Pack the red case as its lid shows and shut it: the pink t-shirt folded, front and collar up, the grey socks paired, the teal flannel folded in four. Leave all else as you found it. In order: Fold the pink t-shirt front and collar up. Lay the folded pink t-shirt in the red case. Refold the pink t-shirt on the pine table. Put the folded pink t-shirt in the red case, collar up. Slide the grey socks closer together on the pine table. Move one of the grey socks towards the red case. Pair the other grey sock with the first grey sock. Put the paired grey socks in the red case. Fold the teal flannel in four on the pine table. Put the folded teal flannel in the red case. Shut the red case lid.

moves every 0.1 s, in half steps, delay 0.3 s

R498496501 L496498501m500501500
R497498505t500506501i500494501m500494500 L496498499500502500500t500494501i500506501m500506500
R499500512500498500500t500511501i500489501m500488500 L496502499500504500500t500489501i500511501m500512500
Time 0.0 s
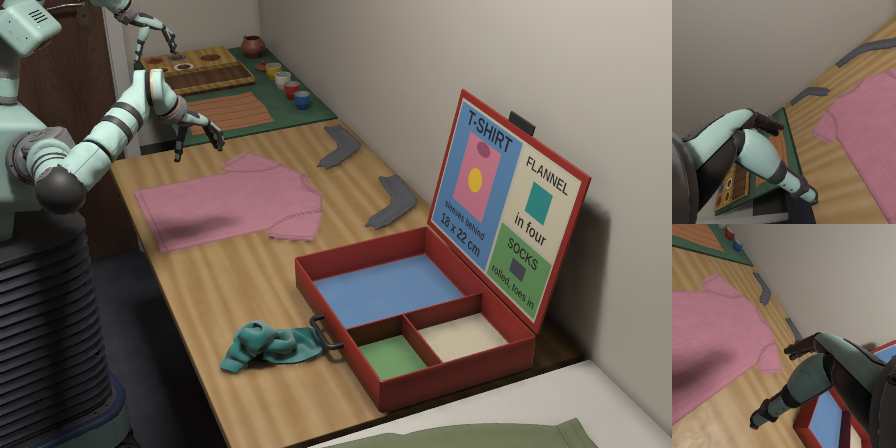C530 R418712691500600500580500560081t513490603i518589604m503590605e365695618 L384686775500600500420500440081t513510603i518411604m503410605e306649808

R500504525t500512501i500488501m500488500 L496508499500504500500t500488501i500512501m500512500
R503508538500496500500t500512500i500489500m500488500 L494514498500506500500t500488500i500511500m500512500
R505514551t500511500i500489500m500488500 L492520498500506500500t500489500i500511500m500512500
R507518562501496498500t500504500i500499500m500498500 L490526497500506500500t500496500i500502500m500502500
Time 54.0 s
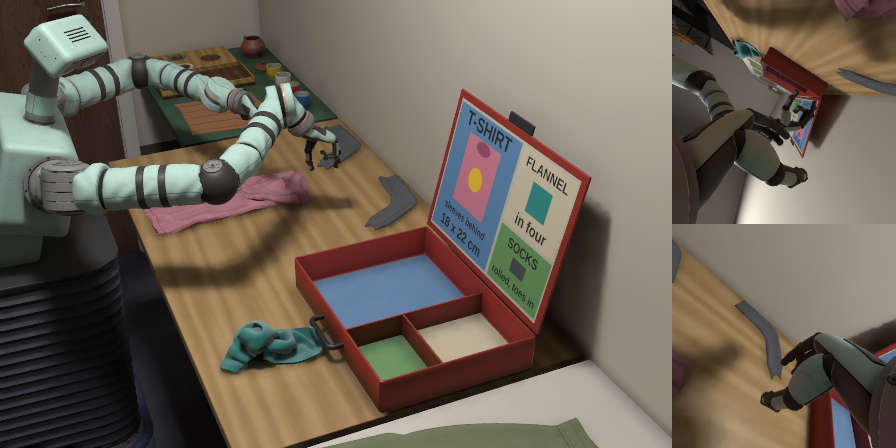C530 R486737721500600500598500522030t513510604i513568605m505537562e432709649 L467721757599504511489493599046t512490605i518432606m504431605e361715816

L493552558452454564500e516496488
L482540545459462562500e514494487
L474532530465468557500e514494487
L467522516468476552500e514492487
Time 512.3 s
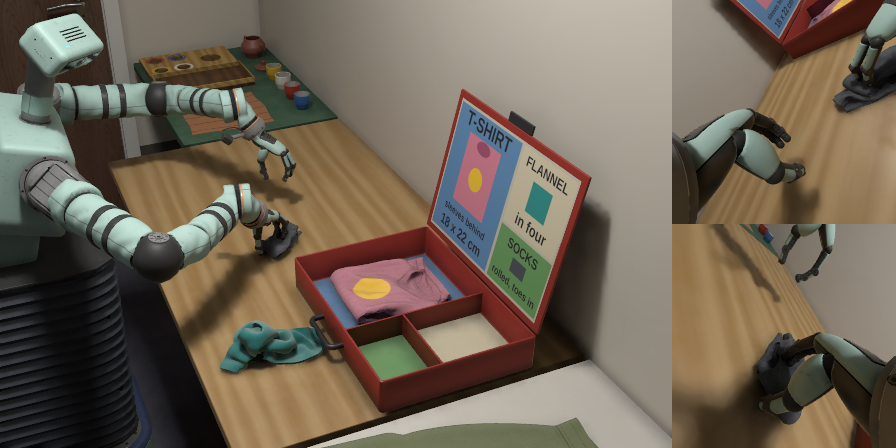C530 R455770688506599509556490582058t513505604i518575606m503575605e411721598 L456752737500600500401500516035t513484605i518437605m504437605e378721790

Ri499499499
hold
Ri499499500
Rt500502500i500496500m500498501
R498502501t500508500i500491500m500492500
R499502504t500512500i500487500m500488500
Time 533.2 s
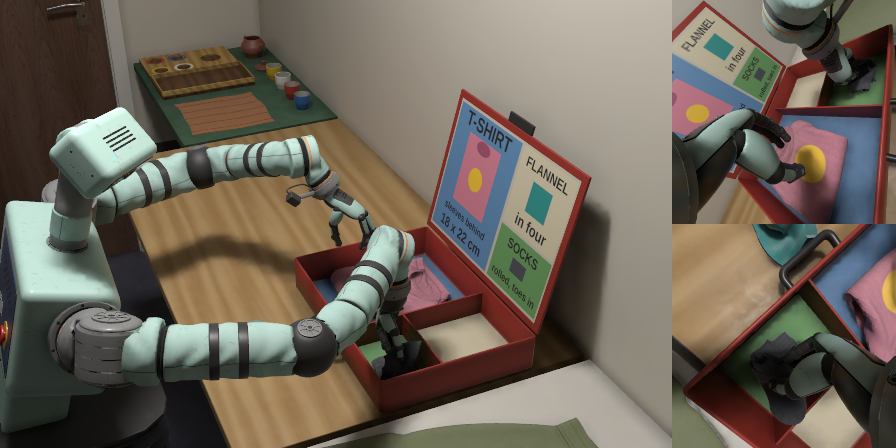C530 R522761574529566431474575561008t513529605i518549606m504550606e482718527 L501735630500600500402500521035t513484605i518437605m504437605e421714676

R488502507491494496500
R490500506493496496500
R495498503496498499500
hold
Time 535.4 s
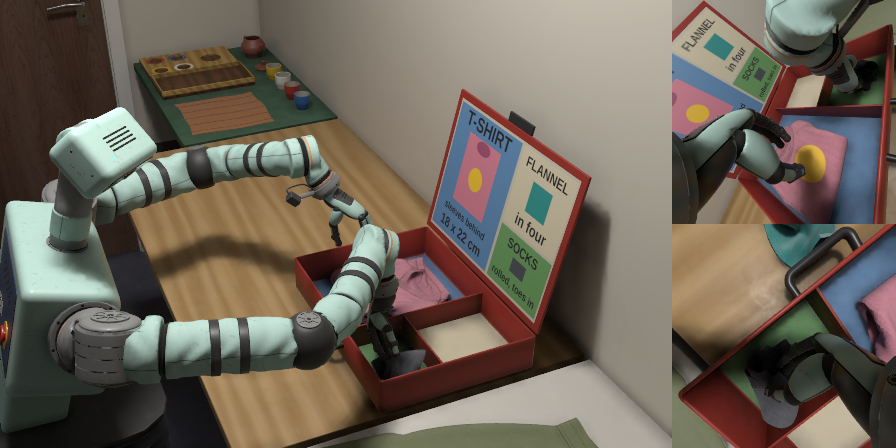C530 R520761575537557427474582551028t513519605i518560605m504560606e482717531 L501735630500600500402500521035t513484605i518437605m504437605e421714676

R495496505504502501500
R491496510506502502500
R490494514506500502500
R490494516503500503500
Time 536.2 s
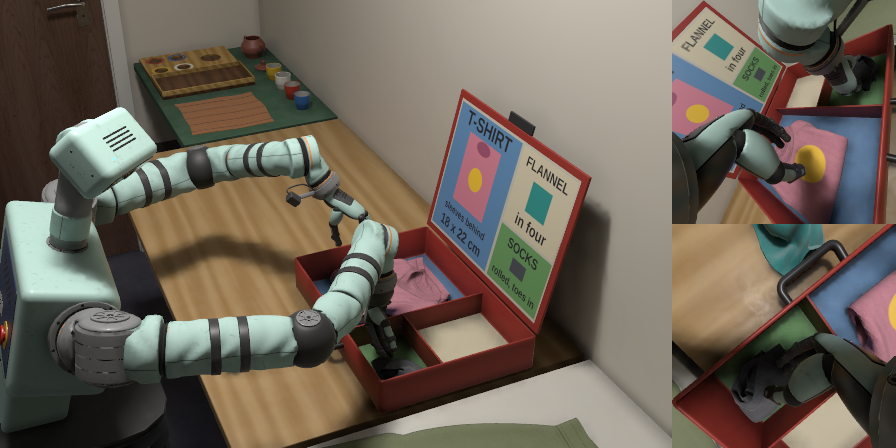C530 R518760579534562429473579555030t513518605i518560605m504561606e482717532 L501735630500600500402500521035t513484605i518437605m504437605e421714676

R494484507513502505500
R495478505513502505500
R495472503513502507500
R496468501514502508500
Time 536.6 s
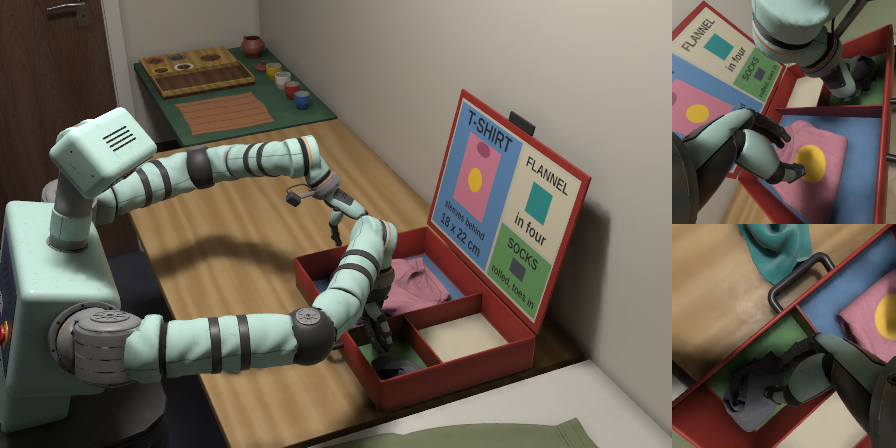C530 R516759582532567433471574560030t513518605i518560605m504561606e482716532 L501735631500600500402500521035t513484605i518437605m504437605e421714676

R498468499515502506500
R499468498515504506500
R502466494515508506500
R503462495517510506500
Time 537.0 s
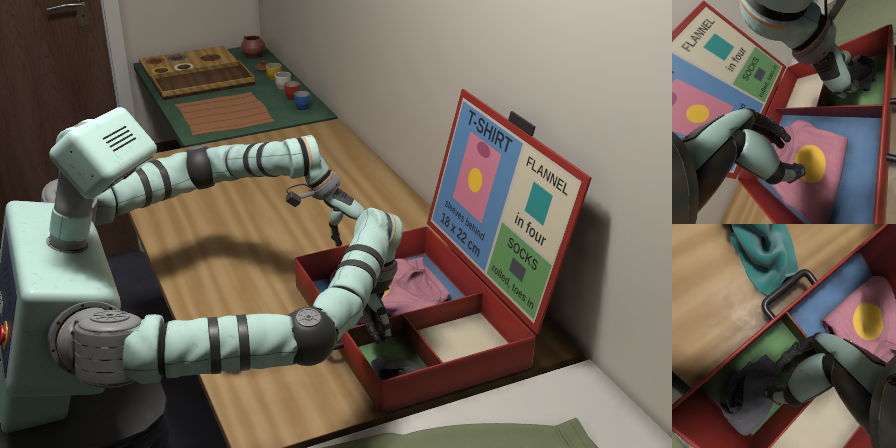C530 R516754583528575440469566568030t513518605i518560605m504561606e482714529 L501735631500600500402500521035t513484605i518437605m504437605e421714676

R506460493519510507500
R506462491519508507500
R504466491517508506500
R504474493513506505500
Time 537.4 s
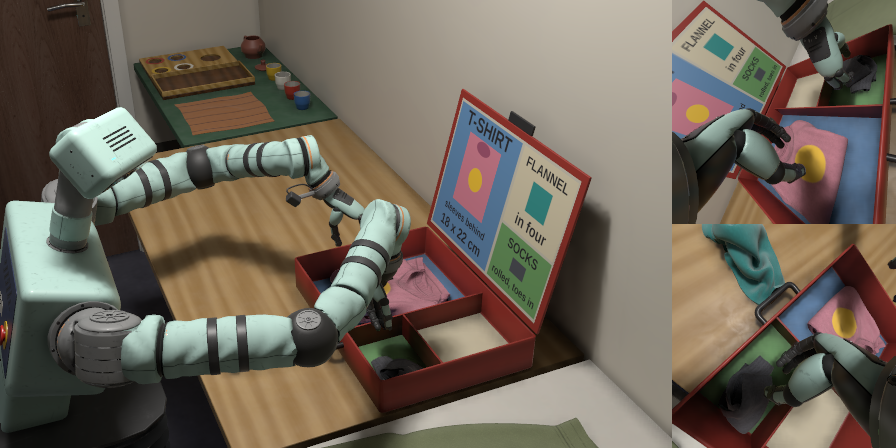C530 R516747583521583449470555578030t513518605i518560605m504561606e483711525 L501735630500600500402500521035t513484605i518437605m504437605e421714676

R502480494511506505500e501506498
R499488498
hold
hold
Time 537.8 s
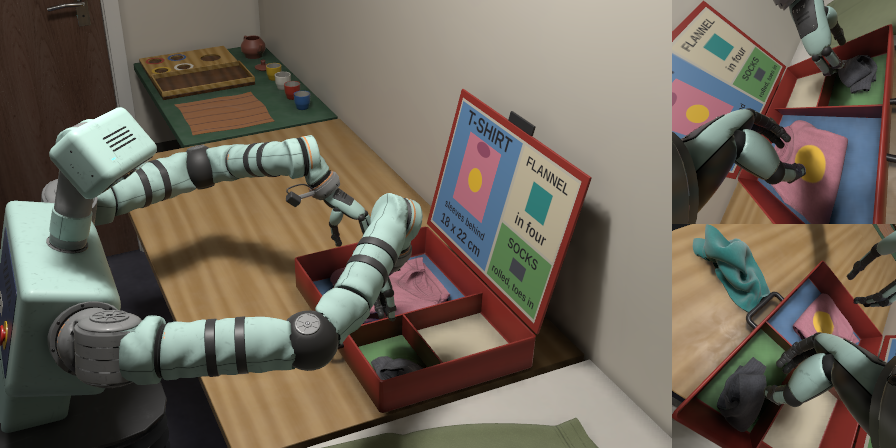C530 R518741581514590458472544585030t513518605i518560605m504561606e483711521 L501735630500600500402500521035t513484605i518437605m504437605e421714676

R500500494502496501500t500498500i500502500m500502500
R503504488504492501500t500492500i500507500m500507500
R507510481504490501500t500492500i500508500m500508500
R511516474506488502500
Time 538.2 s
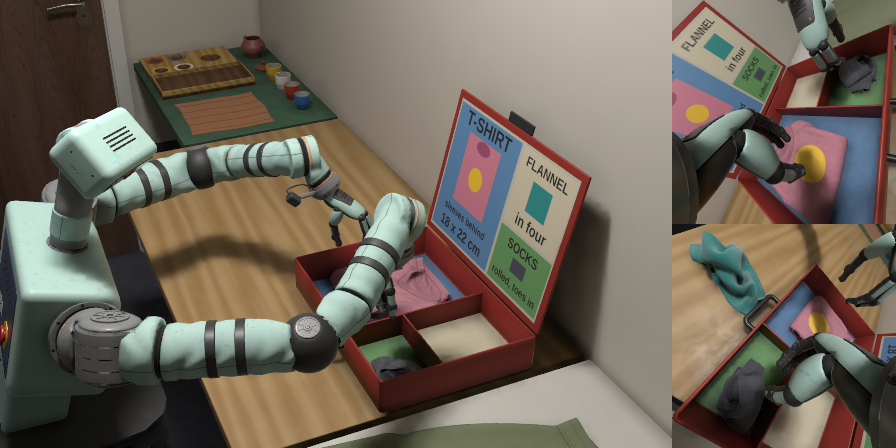C530 R518741581513591460472542586030t513518605i518560605m504561606e483711521 L501735630500600500402500521035t513484605i518437605m504437605e421714676

R514520469506486502500t500497500
R517522467505484503500
R515524467505484503500
R512524470506486502500
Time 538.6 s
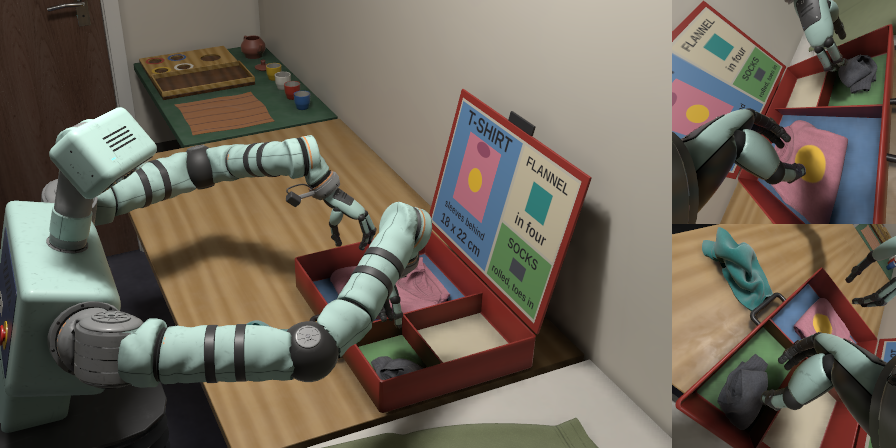C530 R521744577515592465464538585045t513511605i518568605m504569606e483715517 L501735630500600500402500521035t513484605i518437605m504437605e421714676

R510522478506486502500
R506522485505486503500
R502520492
R499520496
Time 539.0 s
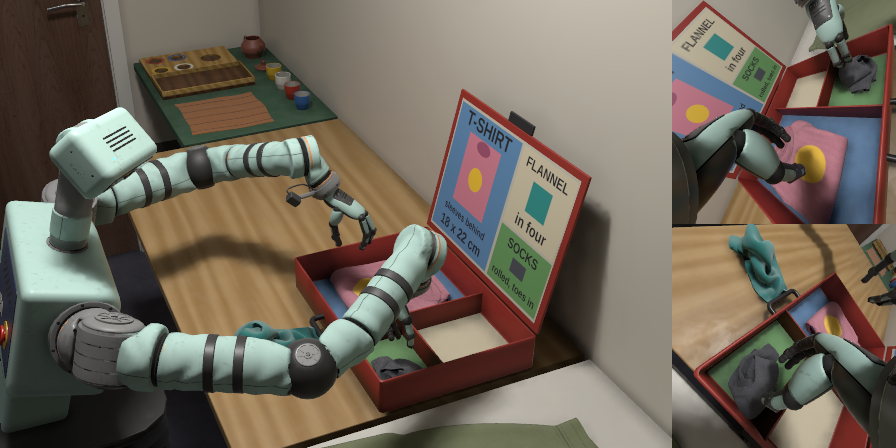C530 R524750570517594471454534582047t513510605i518569605m504569606e482719514 L501735630500600500402500521035t513484605i518437605m504437605e421714676

R497522497
R496522499
R498522499
R499522498
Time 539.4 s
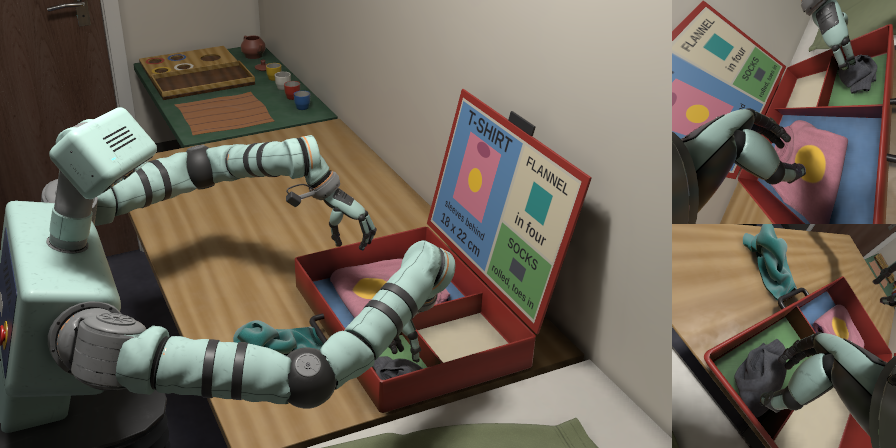C530 R525756568517595473449532580047t513510605i518569605m504569606e482723513 L501735630500600500402500521035t513484605i518437605m504437605e421714676

R496522499
R496520499
R498516499
R498514499
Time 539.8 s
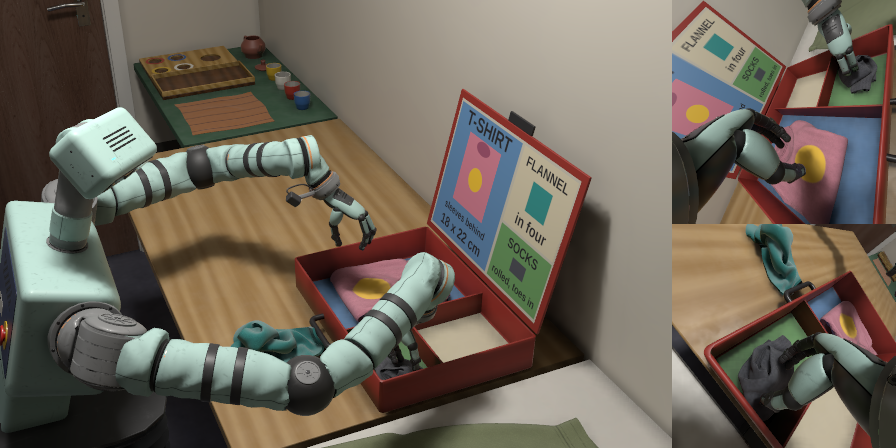C530 R525762568517595473449532580047t513510605i518569605m504569606e481726513 L501735630500600500402500521035t513484605i518437605m504437605e421714676

R496508499
R496504499
Rm500501500
Ri499502500
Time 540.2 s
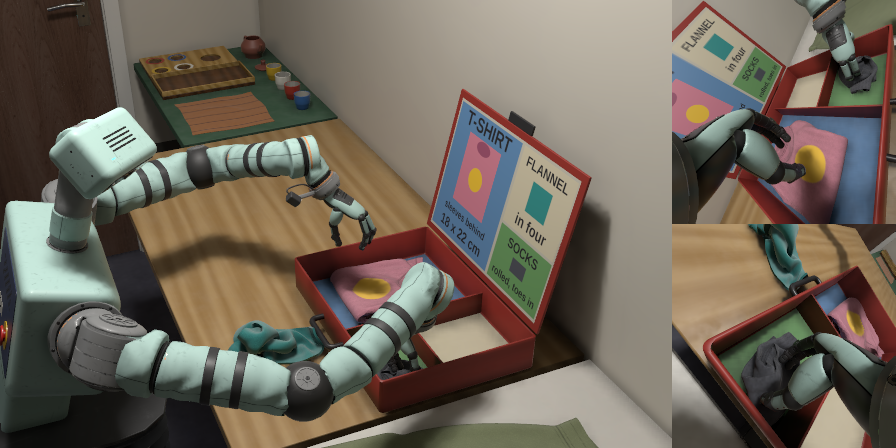C530 R525766568517595473449532580046t513510605i518568605m504569606e481728513 L501735630500600500402500521035t513484605i518437605m504437605e421714676

hold
hold
R498502499502498501500t500506500i500494500m500495500
R498504501505498503500t500511500i500489500m500489500
R497504503509500504500t500512500i500488500m500488500
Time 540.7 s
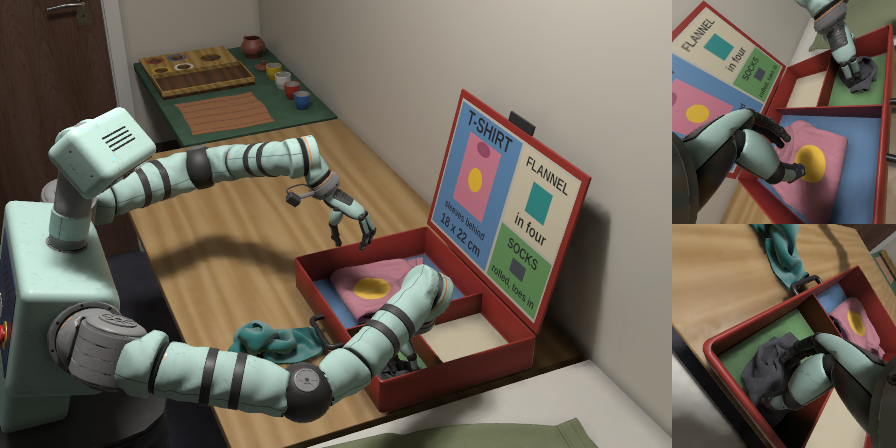C530 R525766568517595474449531580046t513510605i517568605m504568605e481728513 L501735630500600500402500521035t513484605i518437605m504437605e421714676

R496504501509500504500t500512500i500488500m500488500
R496502501509500506500t500511500i500490500
R496502501511500507500t501514496i500491498m500495499
R496502501514500508500t503528488i499482493m500489496
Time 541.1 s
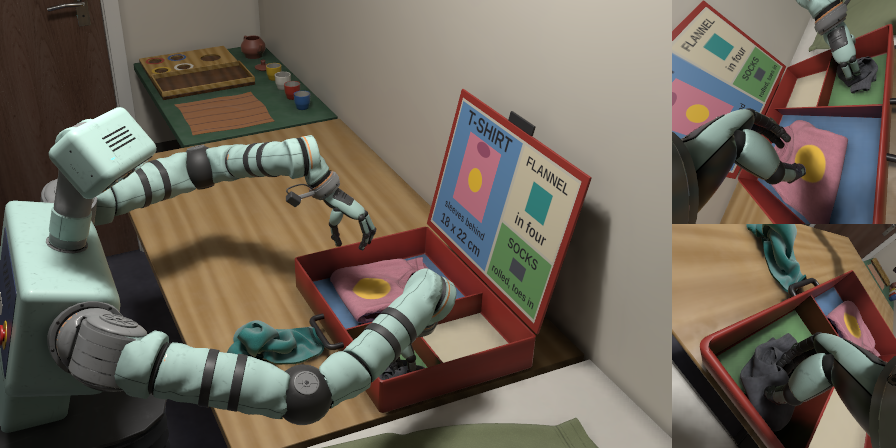C530 R525767569514597480448524582022t513522605i517555605m504556605e481730512 L501735631500600500402500521035t513484605i518437605m504437605e421714676

R496502501516500510500t505534481i499477489m500486494
R496502501517500513500t504527485i499481491m500489496
R498502501519500513500t504526486
R498504501523500514500t503524488i499484492m501491496
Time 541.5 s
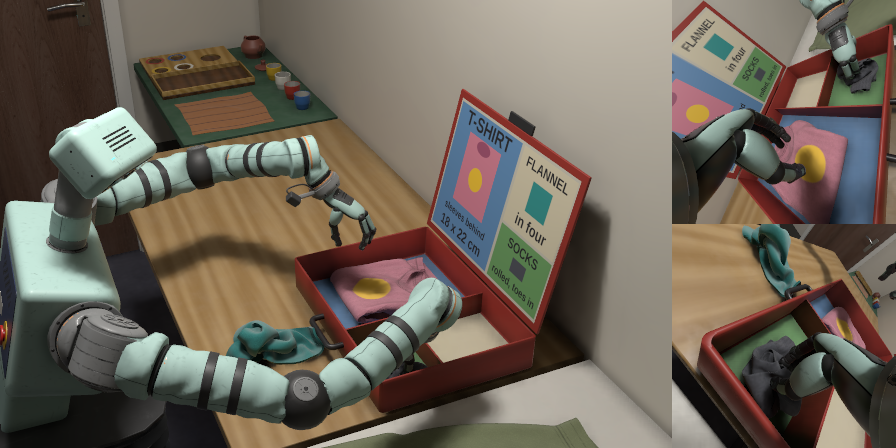C530 R524768570507599490446512583003t512532603i517547604m503548604e480732512 L501735630500600500402500521035t513484605i518437605m504437605e421714676

R496504501523500514500t502519492i498487495m501493497
R493504502516500510500t501514495i498490497m501494498
R493502504509500504500t501510497i499492498m500495499
R494502507503500503500t501508498i499494498m500496499
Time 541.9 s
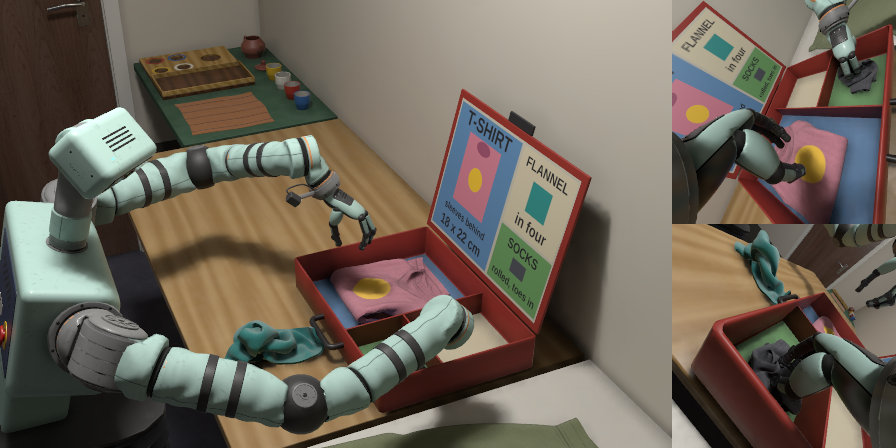C530 R524768570496600506446493584003t513532603i518547605m503548605e479734512 L501735630500600500402500521035t513484605i518437605m504437605e421714676

R495504505501500502500t501507498i500496498m500497499
Rt501505499i500497499m500498499
Rt501504499i500498499
Ri500499500m500499500
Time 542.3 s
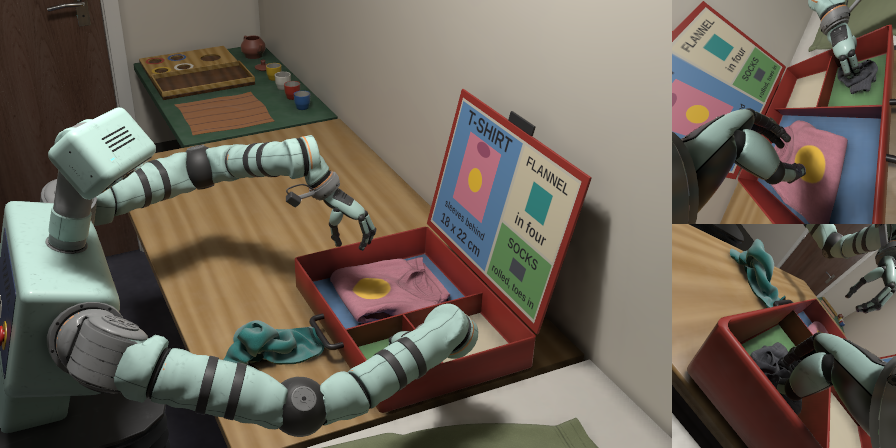C530 R524768571494599510447488584005t512530604i518546605m503547605e479734512 L501735630500600500402500521035t513484605i518437605m504437605e421714676

Rt501503500
R495504503t500501500i500501500m501500500
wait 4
Ri500499500
R496502501498500499500
R495498503493500496500
R495492503486500490500
R496484501483500487500
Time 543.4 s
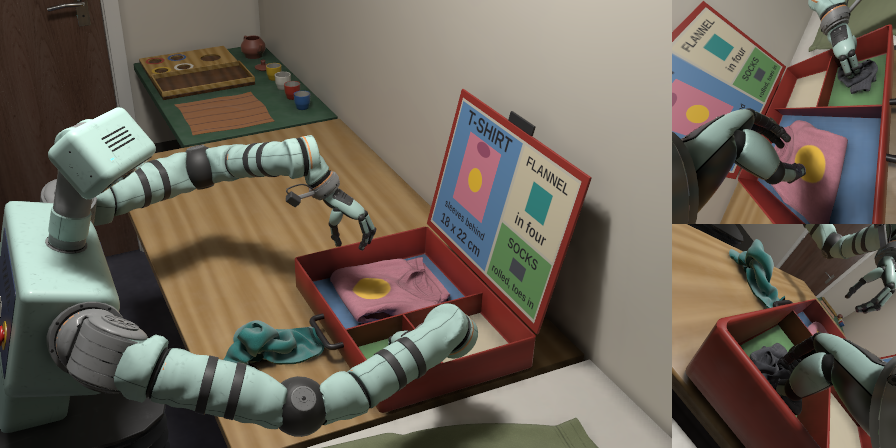C530 R524768571494599510447488584006t512528604i518547605m504547605e479734512 L501735630500600500402500521035t513484605i518437605m504437605e421714676

R498478499481500487500
R499476498479500486500
R496476499479500486500
R496480499478500488500
